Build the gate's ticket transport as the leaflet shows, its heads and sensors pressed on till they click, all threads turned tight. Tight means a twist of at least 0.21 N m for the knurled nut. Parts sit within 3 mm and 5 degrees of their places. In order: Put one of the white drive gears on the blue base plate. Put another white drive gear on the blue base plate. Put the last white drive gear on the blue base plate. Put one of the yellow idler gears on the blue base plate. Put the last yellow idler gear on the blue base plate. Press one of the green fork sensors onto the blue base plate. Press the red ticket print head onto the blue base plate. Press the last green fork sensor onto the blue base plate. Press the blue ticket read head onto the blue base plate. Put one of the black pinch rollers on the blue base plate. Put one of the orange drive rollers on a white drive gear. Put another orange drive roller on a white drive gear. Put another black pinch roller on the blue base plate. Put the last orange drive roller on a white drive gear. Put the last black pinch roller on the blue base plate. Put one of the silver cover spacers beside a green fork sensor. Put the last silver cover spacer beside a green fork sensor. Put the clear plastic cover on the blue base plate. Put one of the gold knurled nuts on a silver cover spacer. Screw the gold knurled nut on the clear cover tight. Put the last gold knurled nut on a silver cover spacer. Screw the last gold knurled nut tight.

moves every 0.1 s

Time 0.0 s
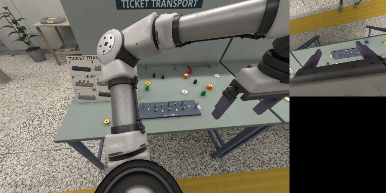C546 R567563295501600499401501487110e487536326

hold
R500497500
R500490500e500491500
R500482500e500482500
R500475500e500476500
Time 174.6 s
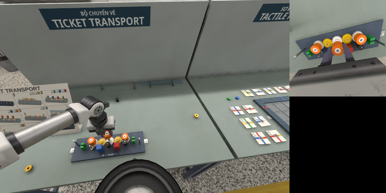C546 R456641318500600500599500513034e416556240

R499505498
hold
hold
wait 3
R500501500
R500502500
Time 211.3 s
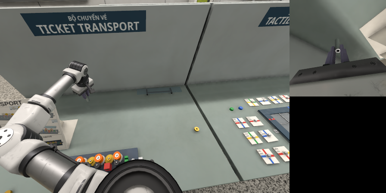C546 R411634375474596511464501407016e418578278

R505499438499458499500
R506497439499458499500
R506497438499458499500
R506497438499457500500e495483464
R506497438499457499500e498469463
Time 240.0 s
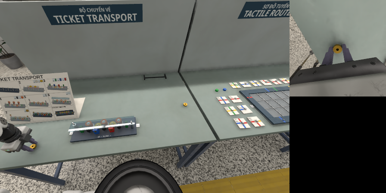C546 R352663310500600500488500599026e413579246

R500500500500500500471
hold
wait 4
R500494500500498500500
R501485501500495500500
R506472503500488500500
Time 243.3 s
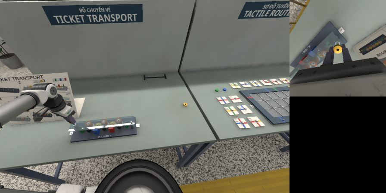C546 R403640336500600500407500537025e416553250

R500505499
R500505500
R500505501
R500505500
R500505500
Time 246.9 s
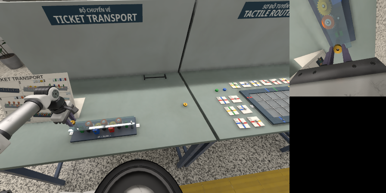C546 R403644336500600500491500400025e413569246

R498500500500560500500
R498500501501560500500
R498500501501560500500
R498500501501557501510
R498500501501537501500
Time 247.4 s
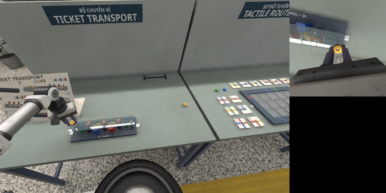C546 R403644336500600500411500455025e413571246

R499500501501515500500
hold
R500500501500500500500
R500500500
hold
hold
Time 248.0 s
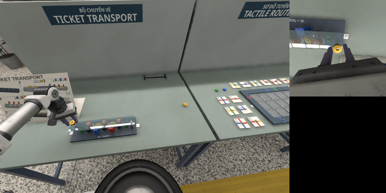C546 R403644336500600500408500460035e413571246

hold
R500500500500476500500
R500500500500453500500
R500500500500441500500
R500500501500440500500
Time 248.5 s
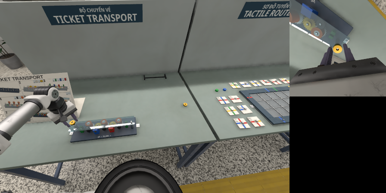C546 R403644336500600500449500414035e413570246

R500500501500440500500
R500500500500440500500e500499500
R500500500500440500500
R500500500500440499500
R500500500500440500500
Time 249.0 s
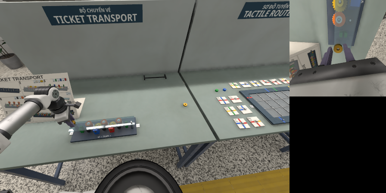C546 R403644336500600500550500413035e413569246

R500500500500440500500
R500499500500440500500
R500499500500440500500
R500500500500440500500
R500501500500440500500
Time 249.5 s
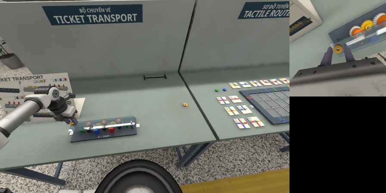C546 R403644336500600500600500501035e413566247

R500500500500440500500
R500499500500440500500
R500500500500440500500e501495501
R500500500500440500500
R500500500500440500500
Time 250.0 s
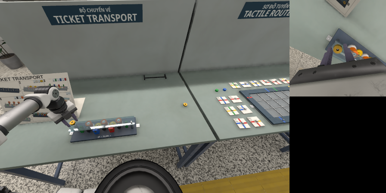C546 R403644336500600500548500588035e414562248

R500499500500440500500
R500500500500440500500
R500500500500440500500e501495503
R500500500500440500500
R500500500500440500500
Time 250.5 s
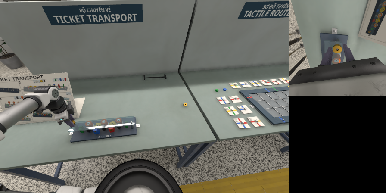C546 R403644336500600500448500585035e415559249

R500500500500440500500
R500500501500444500465
R500500500500463499500
R500500500
R500500500500497500500
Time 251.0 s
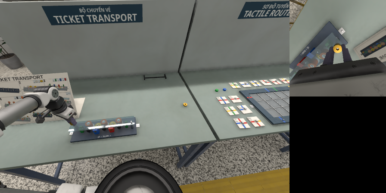C546 R403644336501600500407501536025e416555251

hold
hold
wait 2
R499500500500524500500
R499500500500548500500
R499500500500560500500
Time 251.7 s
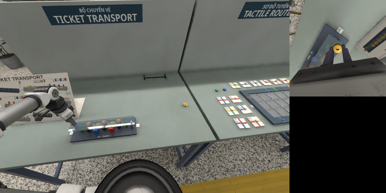C546 R403644336501600500422501563025e415556250

R499500500501560500500
R498500501501560500500
R498500501501561500500
R498500501501561501500
R498500501501561501500
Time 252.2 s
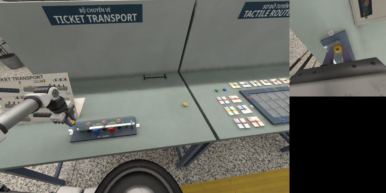C546 R403644336500600499516501599025e414561249

R498500502501561500500
R498500502501561500500
R498500502501561500500
R498500502501561500500
R498500502502561500500
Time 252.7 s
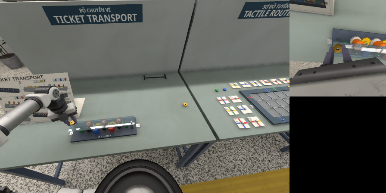C546 R403644336500600499594501535025e414564248

R499500502502561500500
R499500503501561500500
R499500503501561500500
R499500503501561500500
R499500502501561500500
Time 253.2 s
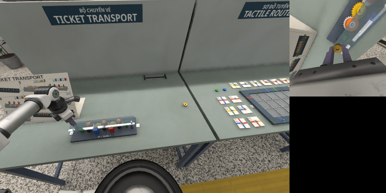C546 R403644336499600499576500436025e413567247

R499500502501561500500
R500500502500561500500
R500500502500561500500
R500499502501561499500
R500499502500561499500
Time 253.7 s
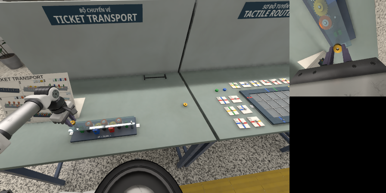C546 R403644336500600500481500402025e413569246

R500499502500561500500
R500499501501561500500
R500499501501558500510
R500499501501538500500
hold
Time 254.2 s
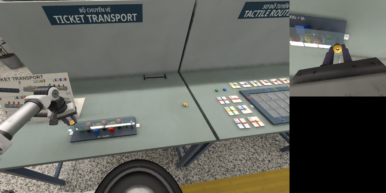C546 R403644336500600500409500458032e413571246

hold
R500501500500500500500
hold
hold
hold
R500500500500477500500
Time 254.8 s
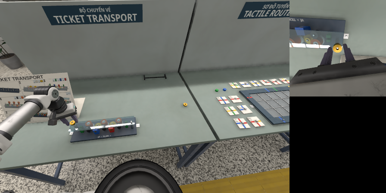C546 R403644336500600500408500460035e413571246

R500500500500453500500
R500500500500441500500
R500500500500440500500e500499500
R500500500500440500500
R500500500500440500500
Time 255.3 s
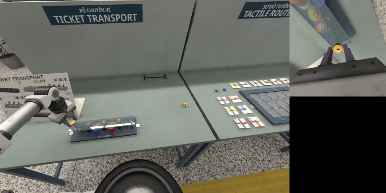C546 R403644336500600500479500402035e413570246

R500499500500440499500
R500500500500440499500
R500500500500440500500
R500500500500440500500
R500500500500440500500
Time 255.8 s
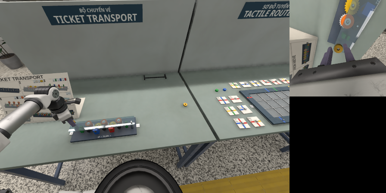C546 R403644336500600500574500433035e413567247

R500500500500440500500
R500500500500440500500e500498502
R500500500500440500500
R500500500500440500500
R500500500500440500500
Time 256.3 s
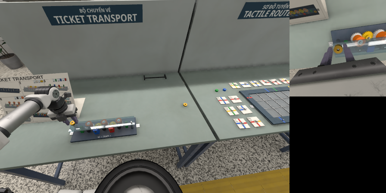C546 R403644336499600500595501532035e414566247

R500500500500440499500
R500500500500440500500
R500500499500440500500
R501500500500440500500
R500500500500440500500
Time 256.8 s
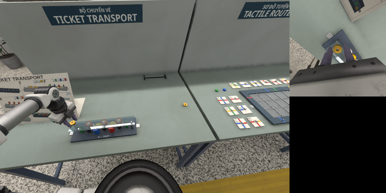C546 R403644336500600500519500598035e414562248

R500500500500440500500
R500500500500440500500
R500500500500440500500e502493502
R500500500500440499500
R500500500500443499465
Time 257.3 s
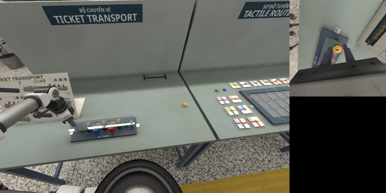C546 R403644336500600500424500565035e415557250

R500500500499463500500
R500500500499485500500
R500500500
hold
R499500500
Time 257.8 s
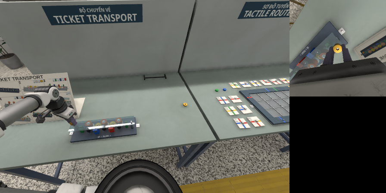C546 R403644336500600500407501536025e416555251

hold
hold
R499500500501524500500
R499500500501547500500
R499500500501559500500
R499500500501560500500
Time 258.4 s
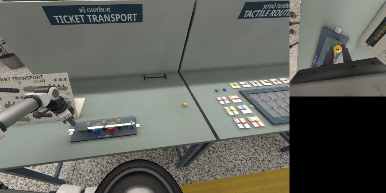C546 R403644336501600500436501577025e415557250

R498500501501561500500
R498500501501561500500
R498500501501561500500
R498500501501561501500
R498500502501561500500
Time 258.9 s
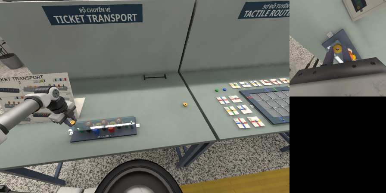C546 R403644336500600499536501593025e414562249

R498500502501561500500
R498500502502561500500
R498500502502561500500
R498500502502561500500
R498500503501561500500
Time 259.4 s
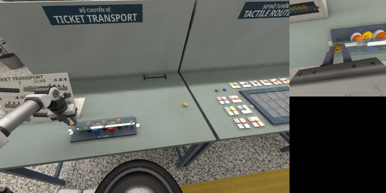C546 R403644336500600499599500515025e413565248

R499500503501561500500
R499500503501561500500
R499500503501561499500
R499500503501561499500
R500500503501561499500
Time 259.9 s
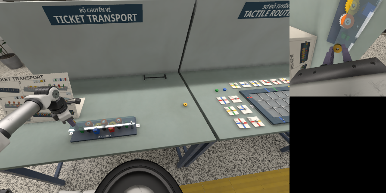C546 R403644336500600499561500421025e413568247

R500500502501561500500
R500500502501561500500
R500500502501561500500
R500500502501561500500
R500500502501561500500
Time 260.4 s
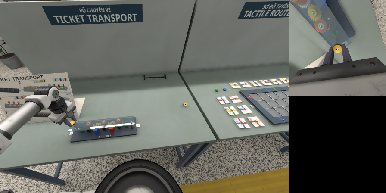C546 R403644336499600500461500408025e413570246

R500500501501561499500
R500500501501558499510
R500499501500538500500
hold
R500499501501503500500
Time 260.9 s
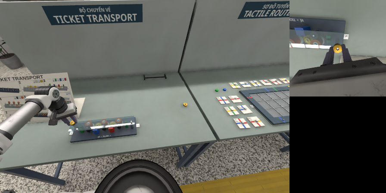C546 R403644336500600500409500460027e413571246

hold
hold
hold
hold
R500500500500476500500
R500500500500453499500
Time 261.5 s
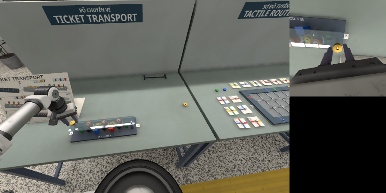C546 R403644336500600501413500450035e413571246

R500500500500441499500
R499500500500440500500e500499501
R499500500499440500500
R500500500500440500500
R500500500500440500500
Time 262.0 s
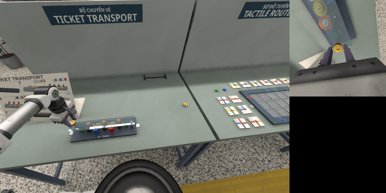C546 R403644336500600500500500400035e413570246

R500500500500440500500
R500500500500440500500
R501500500500440500500
R501500500500440499500
R500500500500440499500e500499501
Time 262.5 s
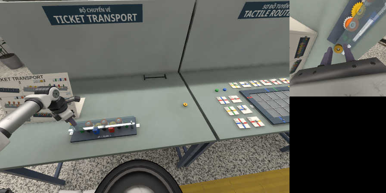C546 R403644336500600500587500450035e413567247

R499500500500440500500
R500501500500440500500
R500500500500440500500
R501500499500440500500
R500500500500440500500
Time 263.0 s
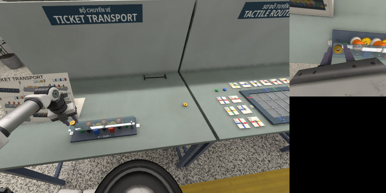C546 R403644336500600500586500551035e414565247

R500500500500440500500
R500500500499440500500
R500500500499440500500
R500500500500440500500e501495501
R500500500500440500500
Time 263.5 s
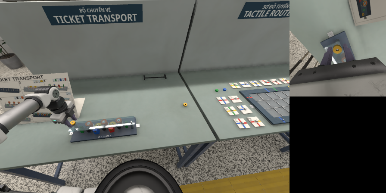C546 R403644336500600500498500600035e414561249

R500500500500440500500
R500500500500440500500
R500500500500440500500
R501500500500444500465
R500500500500463500500
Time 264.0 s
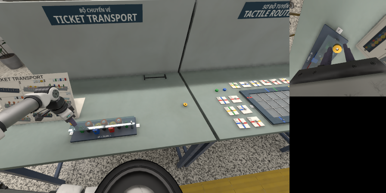C546 R403644337500600500413500549035e415556250

hold
hold
R499500500500500500500
hold
hold
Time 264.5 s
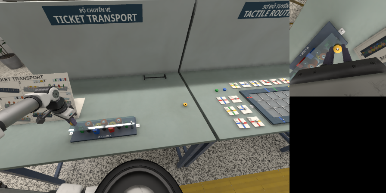C546 R403644336500600500407500536025e415556250

hold
R499500500500523500500
R499500500500547500500
R499500501500560500500e497513496
R499500501500561500500
